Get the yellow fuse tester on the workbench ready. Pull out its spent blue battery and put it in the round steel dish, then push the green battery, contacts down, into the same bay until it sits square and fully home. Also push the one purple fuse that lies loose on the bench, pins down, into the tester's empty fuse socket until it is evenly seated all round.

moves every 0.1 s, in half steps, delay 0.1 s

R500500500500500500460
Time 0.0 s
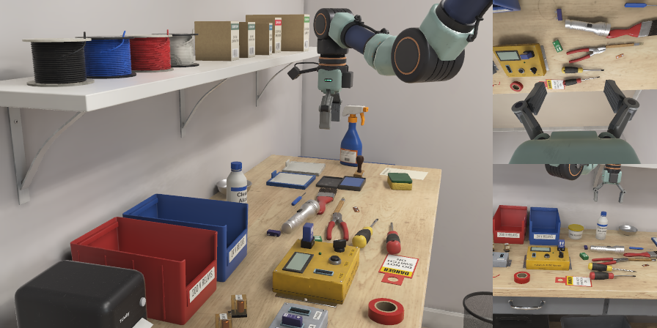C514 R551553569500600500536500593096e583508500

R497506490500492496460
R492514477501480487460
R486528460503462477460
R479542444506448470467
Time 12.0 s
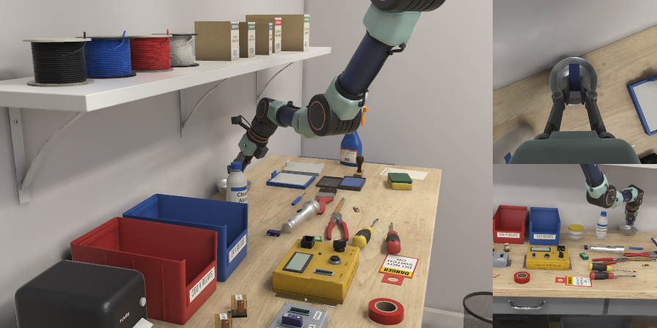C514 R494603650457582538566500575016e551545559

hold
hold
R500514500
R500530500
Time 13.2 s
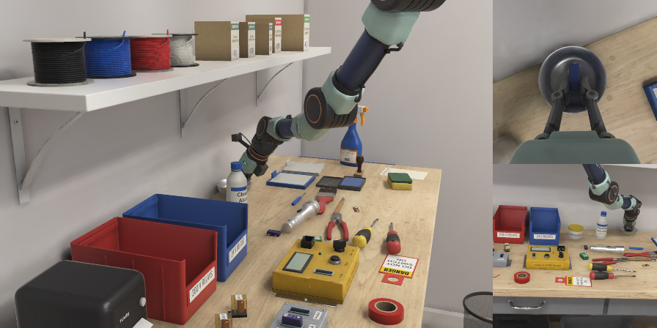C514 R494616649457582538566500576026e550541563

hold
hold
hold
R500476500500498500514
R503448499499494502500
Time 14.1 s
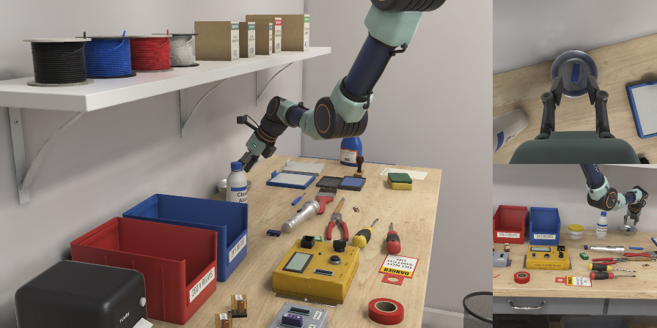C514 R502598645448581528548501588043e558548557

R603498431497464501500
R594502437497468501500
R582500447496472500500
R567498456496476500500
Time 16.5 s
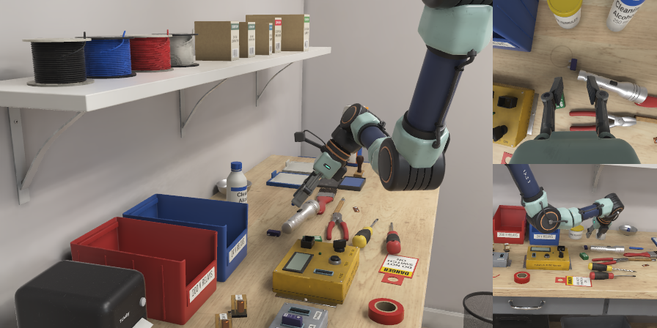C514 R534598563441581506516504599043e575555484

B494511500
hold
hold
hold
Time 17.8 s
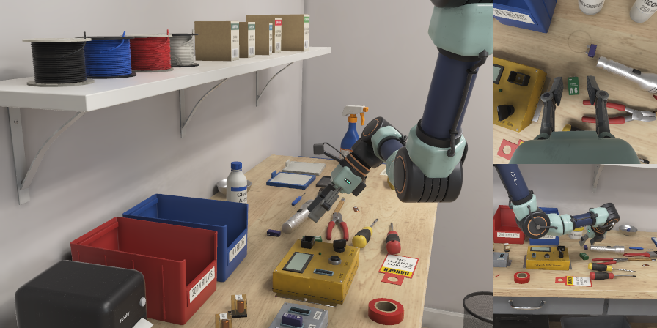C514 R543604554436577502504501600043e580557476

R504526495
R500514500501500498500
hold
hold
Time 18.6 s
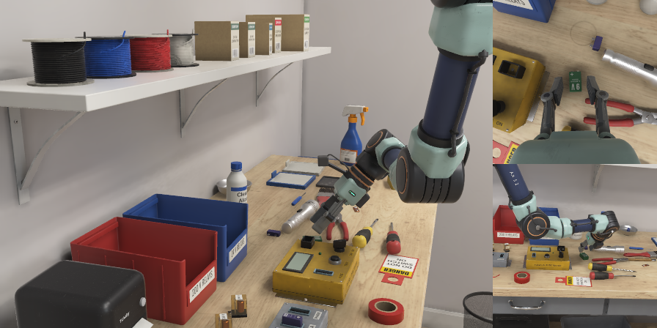C514 R544609553436577501502500600042e580557476

R500530500
R501532503
R502528501
R500520500
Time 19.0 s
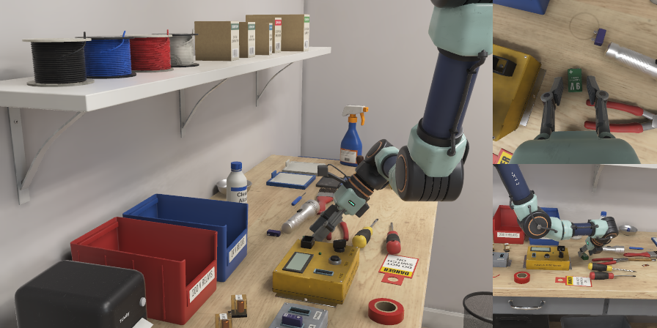C514 R544616553436577501502501600043e580557477

R500510500
R500504500
hold
R500500500500498500460
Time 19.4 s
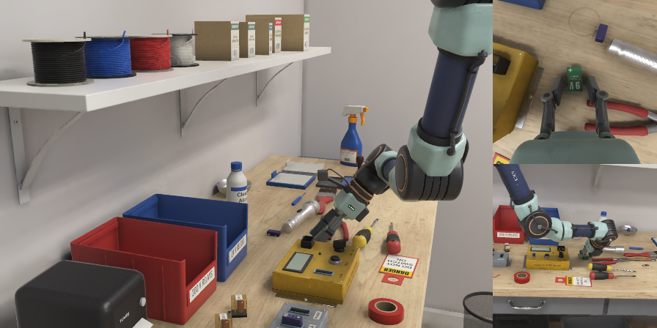C514 R544617553436577501503500600043e580557477

R499500502500498500460
R499500502500500500460
R501500498500500500465
R501500498
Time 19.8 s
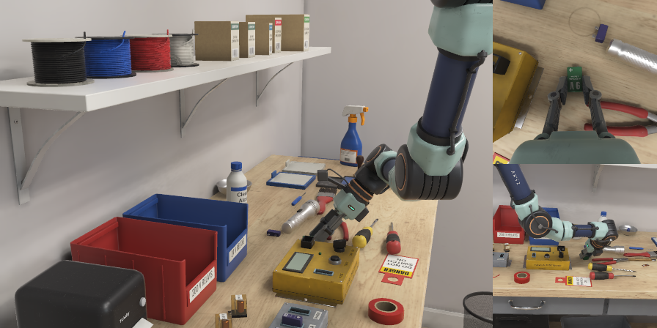C514 R544617553436577501502500600026e580557478

R500500500
hold
hold
R498488499502496490500
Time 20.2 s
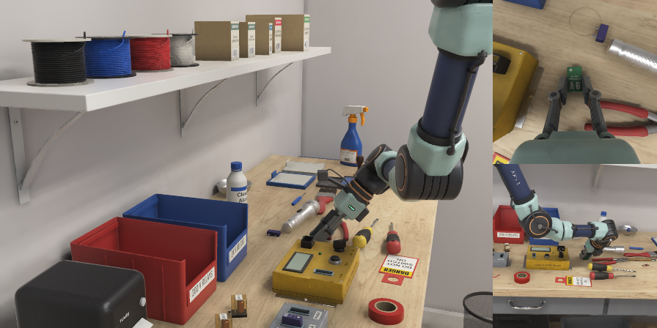C514 R544617553436577501501500600025e580557478

R498478499504492480500
R494476498505486465500
R494480498506480453500
R492482499509476445500
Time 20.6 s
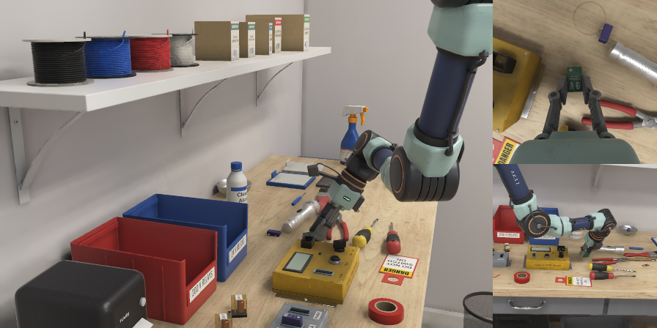C514 R543613553461592499489497599025e576557477

R492482499514474439500
R490484498516474438500
R488488497518474438500
R488492497520474439500
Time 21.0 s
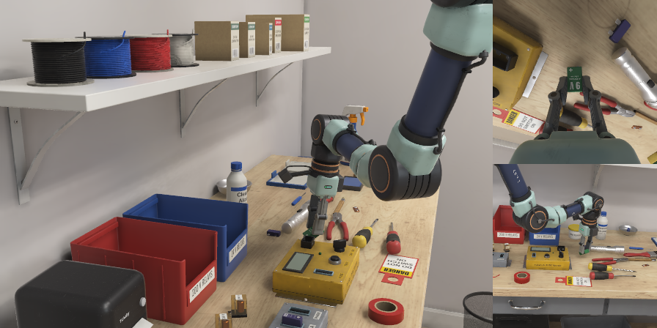C514 R541610552500600505471495595025e567556477

R489494496522474440500
R491498496524474441500
R491500496525474443500
R493502497525476450500
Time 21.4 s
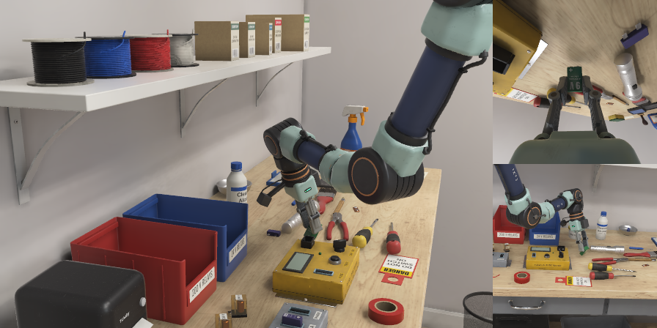C514 R539609552542586528449497586025e559556473

R493506497522478455500
R496508499521482463500
R496510499518486471500
R497516497513490479500
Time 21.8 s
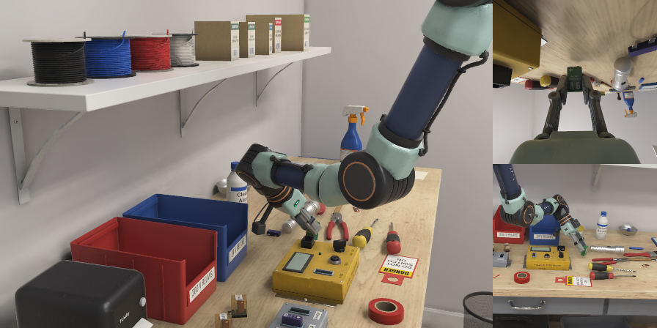C514 R538610551557570544439499580025e555556470

R496518499507494488500
R500512500504498495500
hold
hold
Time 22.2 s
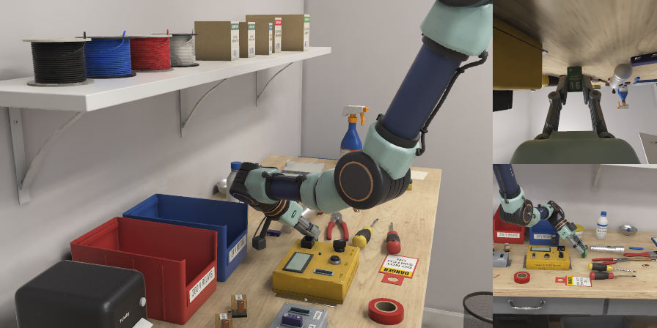C514 R538613551560564548437500578025e554556469

hold
hold
R500500500500500500513
hold
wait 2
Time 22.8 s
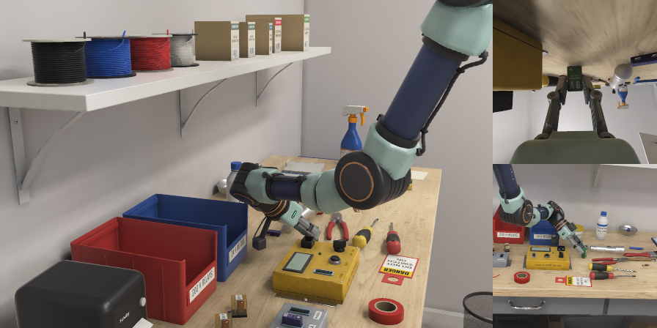C514 R538613551559564548437500578037e554556469

hold
hold
R500498500491500512500
R502498501480500522500
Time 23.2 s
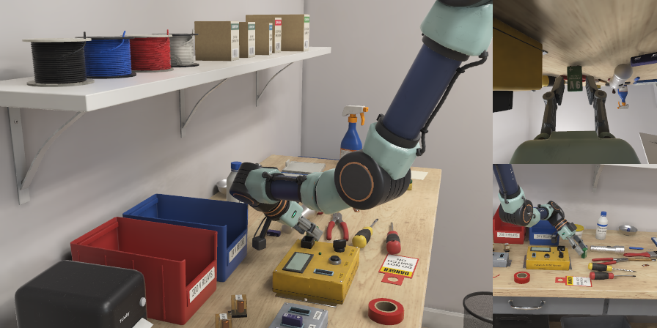C514 R538613551557567547437500578039e555556469

R505496504471500534500
R505496504463500543500
R505496504459500548500
R505498504458500552500
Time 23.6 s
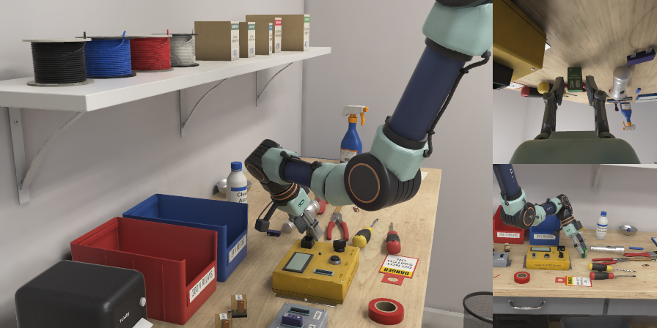C514 R538612551537588530437500578039e560557472

R505498504458500552500
R507500505458500552500
R505502504461500549500
R505504504462500545500
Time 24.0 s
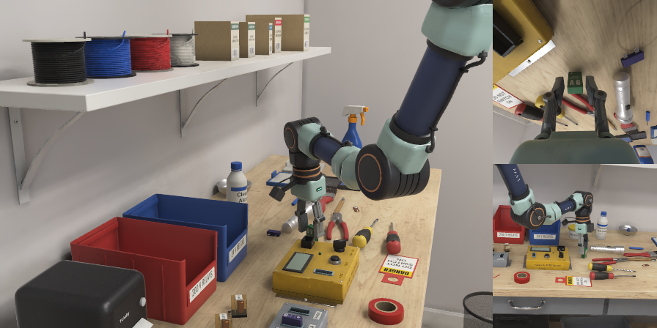C514 R539612552500600501437500577038e566554482

R503504503467500539500
R505504504471502534500
R504504501479502526500
R502504501484500519500
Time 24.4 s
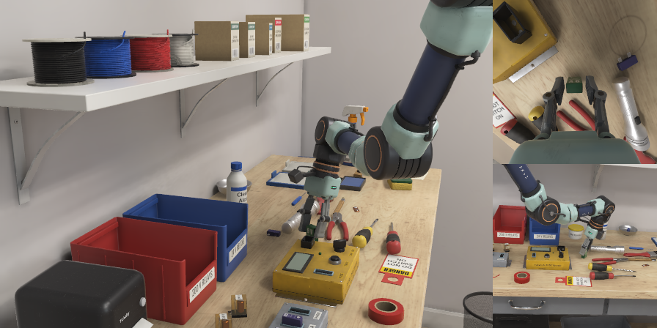C514 R540613553472593477437500578038e570549492

R502502501491500512500
R502500501497500503462
R501500498500500500500
hold
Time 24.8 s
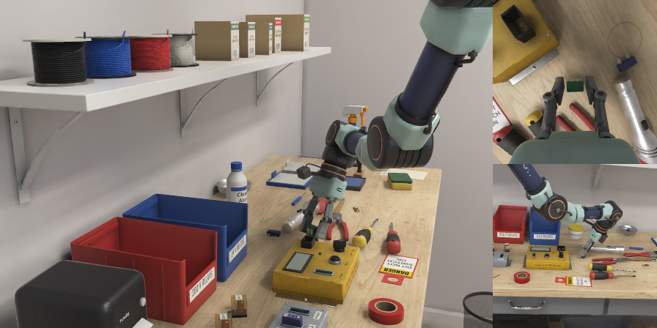C514 R541613553467591473437500578033e571547494

hold
hold
hold
hold
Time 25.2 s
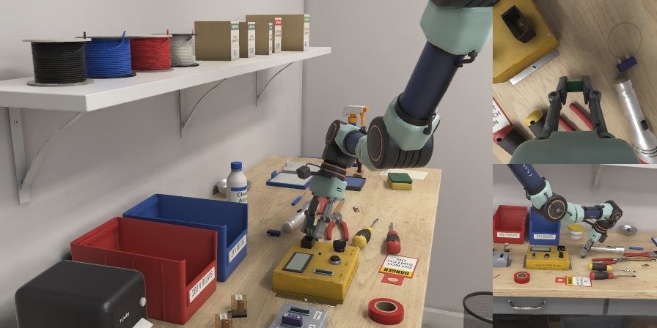C514 R541613553467591473437500578025e571547494

hold
hold
R497482497500506500500
R497460492499514497500
R492448477498534495500
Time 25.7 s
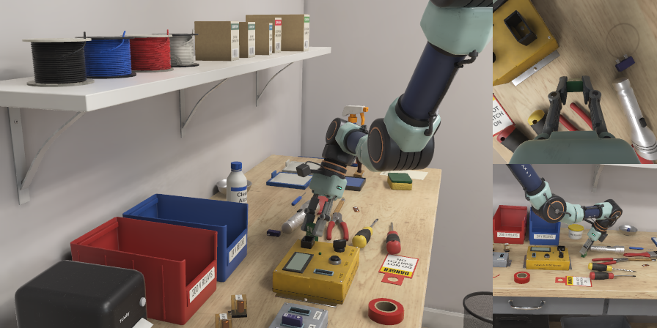C514 R540609553467591475441500581025e571549492

R489444463497556492500
R487442445496574494500
R487442436498580495500
R488454428496574494500
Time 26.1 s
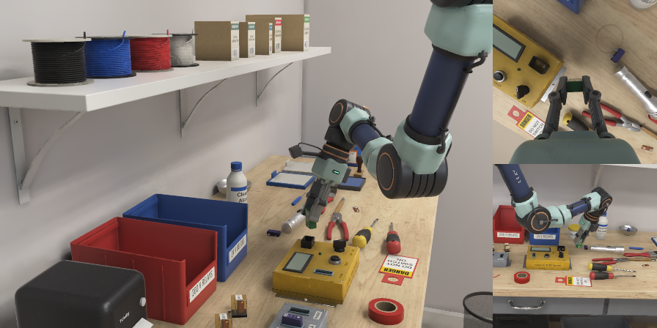C514 R537596541463593495493503600025e573558473

R486466428494568493500
R487484435491558494500
R487502445491544494500
R493514465493528497500
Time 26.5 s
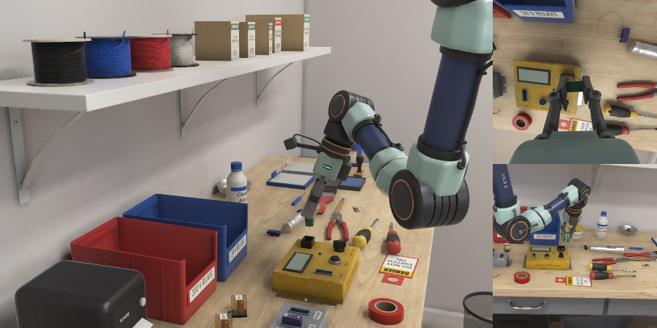C514 R535593528468595504531507595025e575563457

R496520479494516498500
R499514493
hold
hold
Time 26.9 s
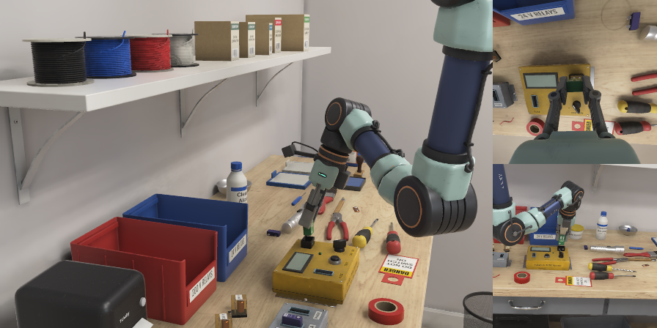C514 R534596526468595503536509593025e575563455

R500500500
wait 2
R500502500
R500508500
R500510500
R500510500
R499508502
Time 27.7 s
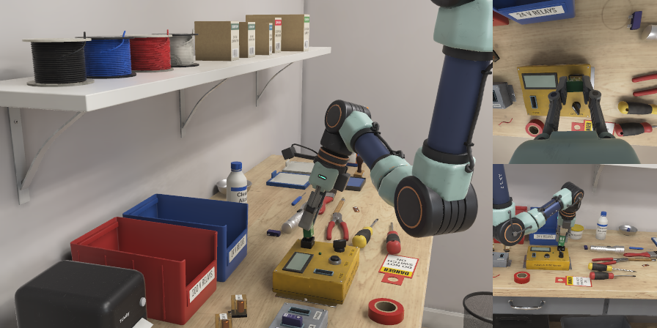C514 R534598526468595503536509593025e575563454

R498506506
R498504506502502501500
R502504501509502506500
R504506495513500510500
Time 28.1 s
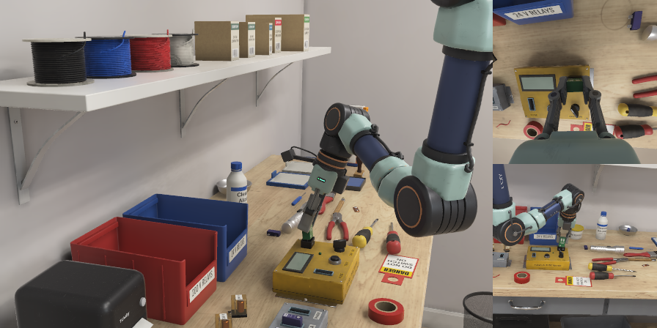C514 R534599527468595504536508593025e576563453

R504508495513500510500
R502508494514502508500
R504508495510502506500
R504510495
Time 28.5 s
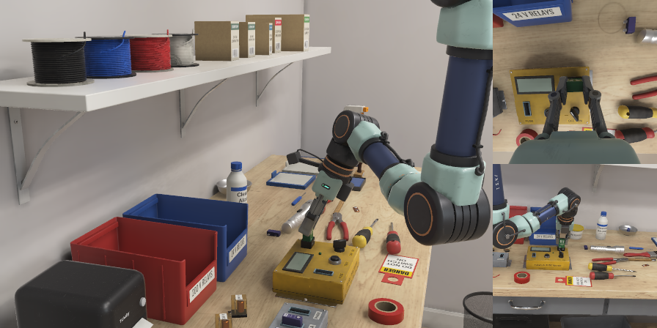C514 R535600526462591514536501593025e578564445

R501510498
R501510496
R501512496
R502516494
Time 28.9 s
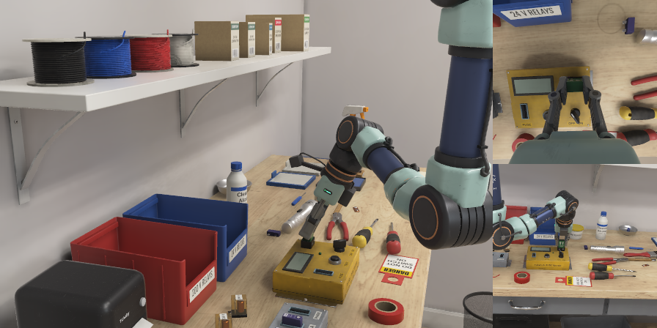C514 R535602526460590515536500593025e579564444

R502518494497500497500
R502522494
R504528495
R504532495
R503500497500500500500
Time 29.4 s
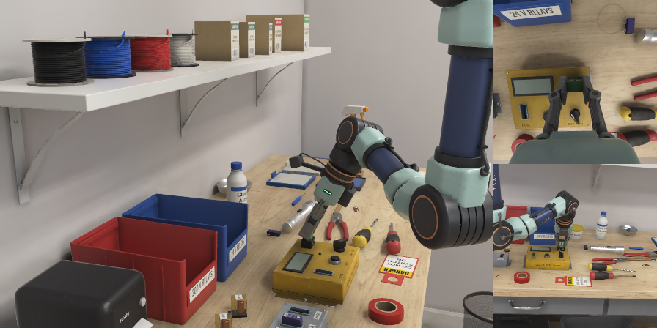C514 R535602526460590515536500593026e579564444

R501494496499500497500
hold
hold
hold
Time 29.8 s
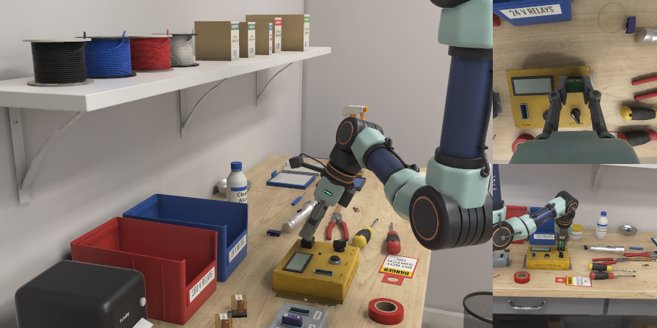C514 R535602525461591515536500593025e579564444

hold
R503500499498500499517
hold
R501498498
hold
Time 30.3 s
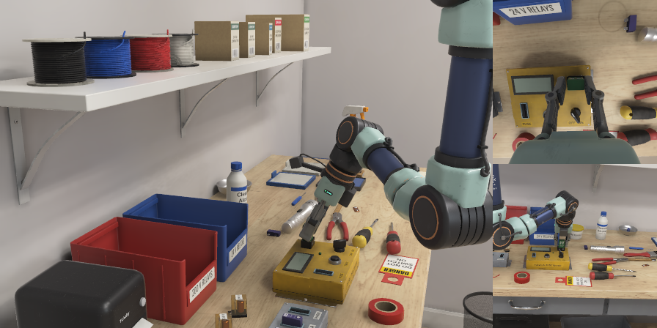C514 R535602525461591514536501593043e579564445

hold
hold
hold
R500498500
R499482502
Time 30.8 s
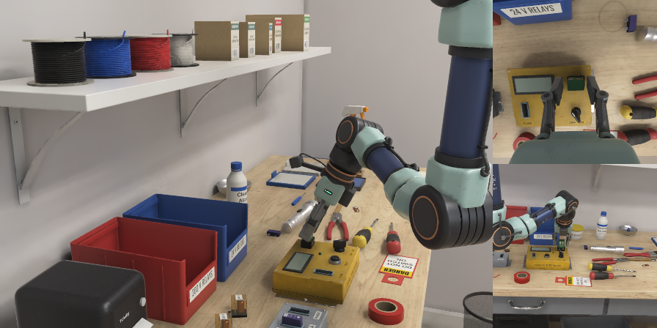C514 R535602525461591514536501593042e579564445

R497464503
R491460505
R490468503501500498460
R493480501501500498460
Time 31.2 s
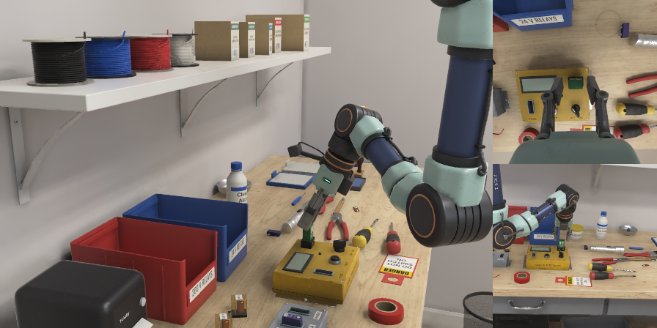C514 R534594526462591515536500593040e578564447

R497492501500500500460
hold
hold
hold
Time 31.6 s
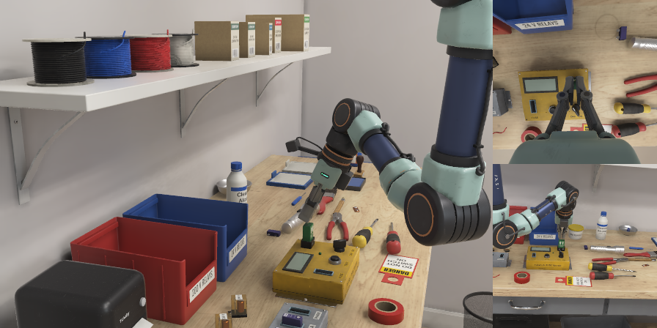C514 R533593526462591515536500593000e578564448

hold
hold
R500504500
R500508500
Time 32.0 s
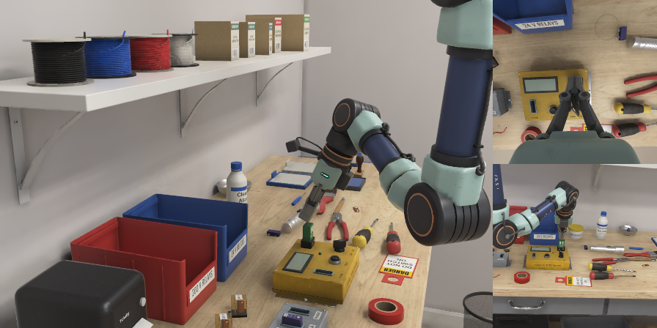C514 R533594526462591515536500593000e578564448

R501510498
R501510498
R501510498
R501512498498500499500
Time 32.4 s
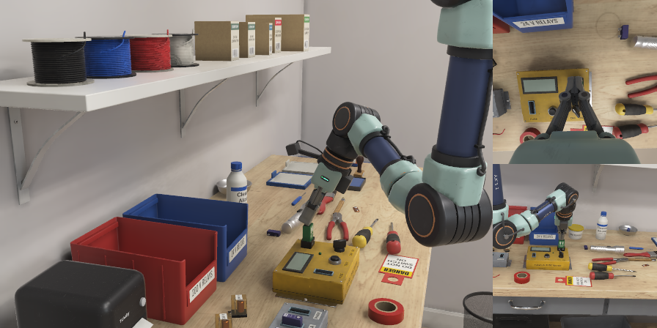C514 R534595526462591515536500593000e578564447

R501516498
R501520498
R501524498
R501528498
R501532498
R501500498500500500500
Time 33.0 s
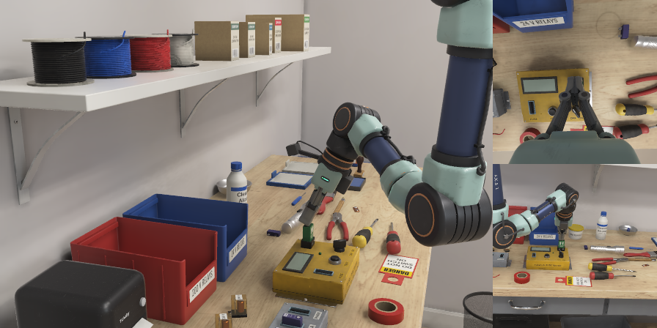C514 R534595526461591515536501593000e578564447

hold
hold
hold
hold
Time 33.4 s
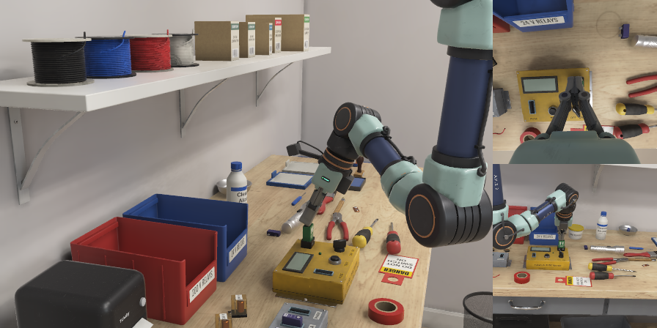C514 R534595525462591514536501593000e578564447

hold
R499498502
R495484507497508497500
R489472517494522493500
R476484538489544489500
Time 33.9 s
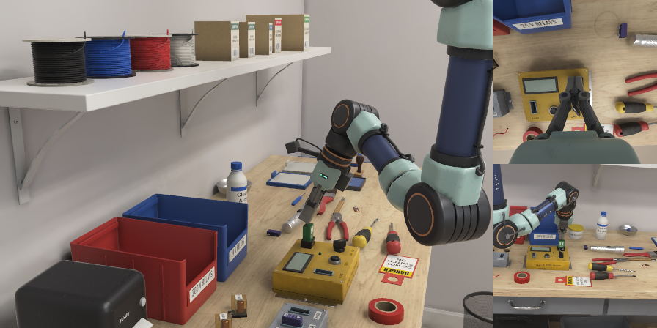C514 R533592527465592515543501590000e577564450

R467510556483566484540
R461530575477580482540
R463538586475586481540
R467538592474592483540
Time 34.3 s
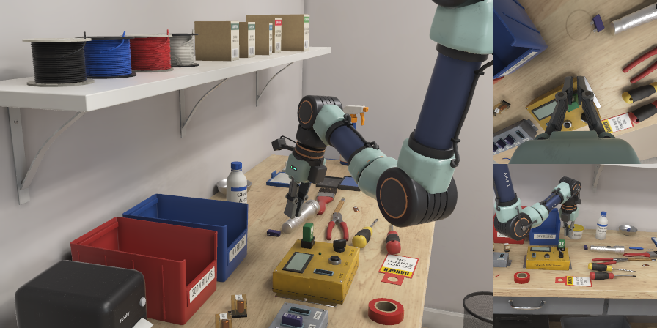C514 R525597542486598513585505553020e566559468

R473530588477590487529
R474524580482590491500
R477518568488582493500
R482524551491568496500
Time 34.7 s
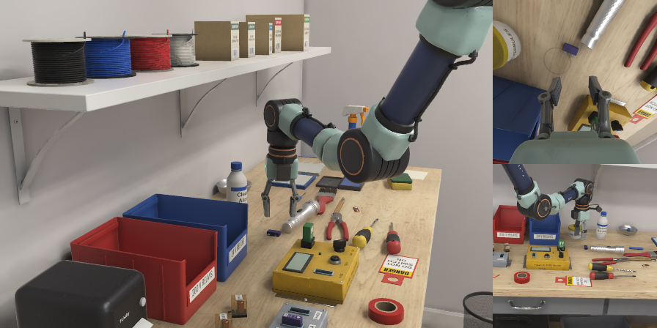C514 R520603559500600503600501491049e555547489

R485530542494554500500
R491532522496534500500
R496530509499516502500
R499520502
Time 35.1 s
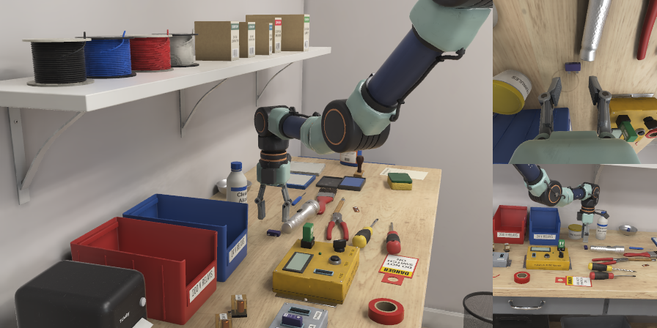C514 R517609565501600499593499464049e551539498

hold
R499500502500500500500
hold
hold
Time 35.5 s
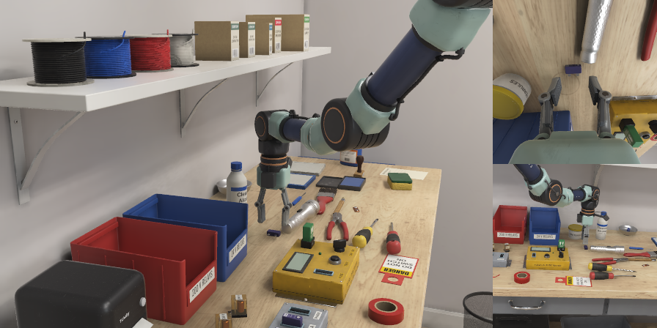C514 R517610565501600500593499464049e551539498

hold
R500510500
R497522501
R497530501
R499532502
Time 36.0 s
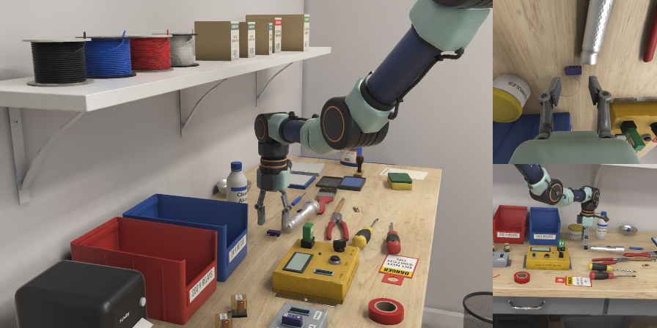C514 R517614565501600499593499464049e550537499

R500528500
R499520502
hold
R500504500
